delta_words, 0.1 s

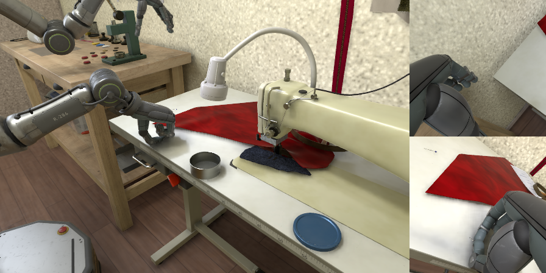R -151 420 703, 4 100 3, 82 -5 57, 0, tips 21 47 127, 23 60 129, 8 53 77, -11 49 69, -25 48 63. L -209 160 1141, 0 100 0, -92 0 -40, 114, tips 18 13 147, 25 -124 148, 5 -124 149, -15 -125 145, -33 -123 122. Camera 414, -2 50 87, 100 4 0

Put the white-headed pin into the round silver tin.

R up 8t500502499i500498499m500500500r499502499l500501499 L right 0 tipaway 0
